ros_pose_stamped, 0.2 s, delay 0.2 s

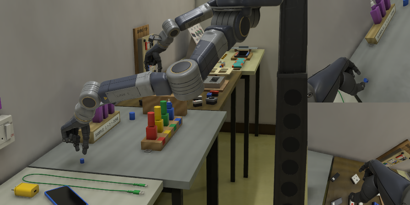R 539 -370 171, 0 0 -100, 88 -48 0, 47, tips 15 4 124, 15 89 125, 6 43 74, -10 40 66, -22 39 60. L 557 398 51, 0 0 -100, -87 49 0, 13, tips 15 -27 125, 15 -67 126, 7 -43 74, -10 -40 66, -21 -39 59. Base. Camera -116 1641 576, 30 -92 -26, -95 -30 -4
right_pose: {position: {x: 0.5391, y: -0.3704, z: 0.1708}, orientation: {x: -0.860, y: -0.511, z: -0.003, w: 0.001}}
right_gripper: {position: 0.0470}
right_thumb: {thumb_x: 0.0152, thumb_y: 0.0044, thumb_z: 0.1240}
right_index: {index_x: 0.0148, index_y: 0.0893, index_z: 0.1253}
right_middle: {middle_x: 0.0064, middle_y: 0.0434, middle_z: 0.0744}
right_ring: {ring_x: -0.0097, ring_y: 0.0399, ring_z: 0.0662}
right_little: {little_x: -0.0216, little_y: 0.0387, little_z: 0.0597}
left_pose: {position: {x: 0.5573, y: 0.3975, z: 0.0511}, orientation: {x: 0.503, y: -0.864, z: 0.001, w: 0.003}}
left_gripper: {position: 0.0134}
left_thumb: {thumb_x: 0.0152, thumb_y: -0.0267, thumb_z: 0.1245}
left_index: {index_x: 0.0150, index_y: -0.0669, index_z: 0.1257}
left_middle: {middle_x: 0.0066, middle_y: -0.0432, middle_z: 0.0740}
left_ring: {ring_x: -0.0102, ring_y: -0.0400, ring_z: 0.0664}
left_little: {little_x: -0.0211, little_y: -0.0395, little_z: 0.0590}
base: {forward: 0.0000, left: 0.0000, turn_left: 0.000}

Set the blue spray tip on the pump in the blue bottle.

right_pose: {position: {x: 0.5390, y: -0.3704, z: 0.1708}, orientation: {x: -0.860, y: -0.511, z: -0.003, w: 0.001}}
right_gripper: {position: 0.0465}
right_thumb: {thumb_x: 0.0149, thumb_y: 0.0052, thumb_z: 0.1243}
right_index: {index_x: 0.0148, index_y: 0.0892, index_z: 0.1249}
right_middle: {middle_x: 0.0064, middle_y: 0.0435, middle_z: 0.0746}
right_ring: {ring_x: -0.0100, ring_y: 0.0400, ring_z: 0.0658}
right_little: {little_x: -0.0214, little_y: 0.0387, little_z: 0.0597}
left_pose: {position: {x: 0.5574, y: 0.3966, z: 0.0345}, orientation: {x: 0.499, y: -0.867, z: 0.002, w: -0.001}}
left_gripper: {position: 0.0128}
left_thumb: {thumb_x: 0.0154, thumb_y: -0.0268, thumb_z: 0.1245}
left_index: {index_x: 0.0148, index_y: -0.0666, index_z: 0.1256}
left_middle: {middle_x: 0.0065, middle_y: -0.0430, middle_z: 0.0739}
left_ring: {ring_x: -0.0103, ring_y: -0.0399, ring_z: 0.0655}
left_little: {little_x: -0.0215, little_y: -0.0396, little_z: 0.0585}
base: {forward: 0.0001, left: 0.0000, turn_left: 0.000}
